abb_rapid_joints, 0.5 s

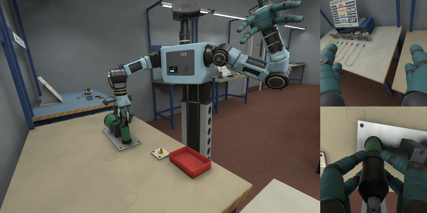R joints 72 26 -78 86 74 -93 156, 504 -85 128, 0 0 -100, -15 -99 0, 20, tips 19 -18 131, 19 18 131, -19 17 131, -19 -18 131. L joints -22 58 81 142 -110 87 -83, 376 456 482, 92 22 -34, 11 -95 -30, 112, tips 19 66 131, 19 -66 131, -19 -66 131, -19 66 131. Torso joints 726. Base. Camera 948 521 399, -74 -62 -27, -63 78 -6
T_ROB_R: MoveAbsJ [72.4,25.6,-78.0,85.6,73.9,-93.1,156.4], vmax, fine, tool0;
T_ROB_R: g_MoveTo 19.9;
T_ROB_R: Set_thumb [18.6,-17.8,131.4];
T_ROB_R: Set_index [18.6,18.2,130.7];
T_ROB_R: Set_middle [-18.6,17.0,131.2];
T_ROB_R: Set_ring [-18.6,-18.0,130.8];
T_ROB_L: MoveAbsJ [-22.4,57.8,80.7,141.8,-109.8,86.6,-82.6], vmax, fine, tool0;
T_ROB_L: g_MoveTo 111.7;
T_ROB_L: Set_thumb [18.6,66.1,131.0];
T_ROB_L: Set_index [18.6,-66.1,131.0];
T_ROB_L: Set_middle [-18.6,-66.1,131.0];
T_ROB_L: Set_ring [-18.6,66.1,131.0];
Set_torso [725.7];
Set_base [0.0,0.0,0.0];

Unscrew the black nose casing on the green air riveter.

T_ROB_R: MoveAbsJ [72.7,25.6,-78.4,85.5,74.2,-92.9,148.4], vmax, fine, tool0;
T_ROB_R: g_MoveTo 21.3;
T_ROB_R: Set_thumb [18.6,-19.4,131.2];
T_ROB_R: Set_index [18.6,18.7,130.9];
T_ROB_R: Set_middle [-18.6,12.3,131.4];
T_ROB_R: Set_ring [-18.6,-11.3,131.0];
Set_base [0.0,0.1,0.0];
